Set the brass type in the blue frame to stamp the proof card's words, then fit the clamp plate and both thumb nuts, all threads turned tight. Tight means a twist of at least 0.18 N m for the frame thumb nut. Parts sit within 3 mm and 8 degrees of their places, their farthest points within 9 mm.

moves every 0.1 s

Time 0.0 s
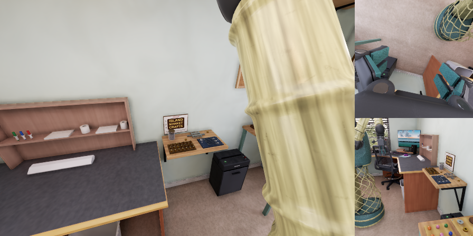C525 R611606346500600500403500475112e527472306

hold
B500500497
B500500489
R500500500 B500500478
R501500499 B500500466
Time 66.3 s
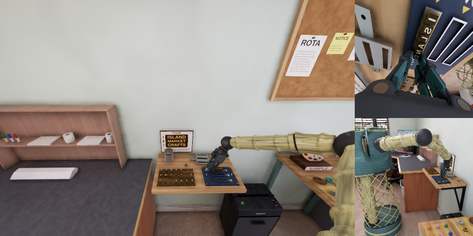C525 R560671408462593499501500400017e650563325

R500500499500500500510
hold
hold
hold
hold
hold
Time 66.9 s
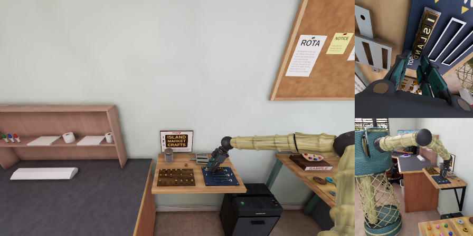C525 R560671408462593499501500400027e650564325

R499496500
R499488500
R493481499499506498500e500493498
R482479497495515495500
R473483496491524493500
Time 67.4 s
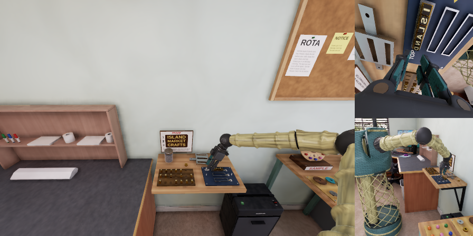C525 R556664407465594500490497401027e648560325

R470491497490531492500
R469497497490536491500e464467525
R472500496490538490500e459467526
R474501496491539490500e454465525
R477502496493539490500e452465522
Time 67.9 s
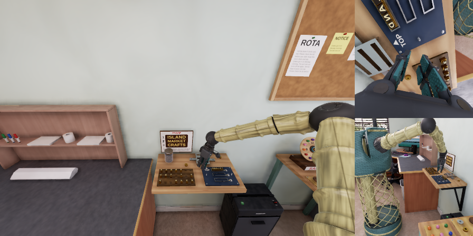C525 R541663406481598500430487430027e628541339

R478501495494539490500e449466520
R478499494496540490500e447465517
R479500493498541490500e442466515
R479500491499541490500e438466512
R480499490500541490500e435468509
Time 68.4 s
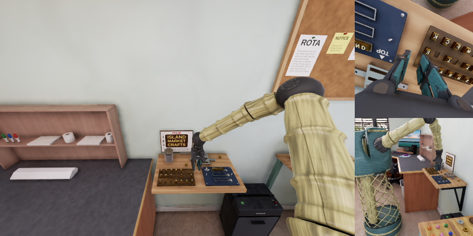C525 R530663402500600500400500499027e598522348

R479498489502542490500e430469506
R478497487504543489500e426471502
R476497485506543489500e422473498
R475497484507542490500e420477494
R474498483508540491500e420482491
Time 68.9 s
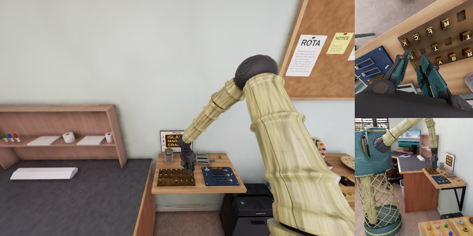C525 R518663395520598501431513571027e557507349

R473500482509538491500e420488488
R472502483510536491500e423494485
R473506483511533491500e426500484
R475508485510528493500
R481508489506519496500
